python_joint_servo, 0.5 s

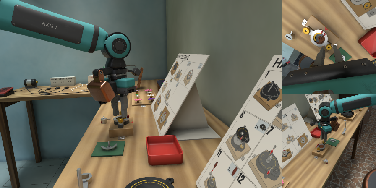R joints -37 2 106 0 72 149, 545 365 81, 0 0 -100, 92 -38 0, 28. Camera 776 -276 284, -23 95 -20, 97 22 -5
arm.servo_j([-0.645, 0.039, 1.844, 0.000, 1.258, 2.606])
arm.gripper.move(0.028)

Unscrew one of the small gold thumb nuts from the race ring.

arm.servo_j([-0.647, 0.046, 1.868, -0.001, 1.227, 2.606])
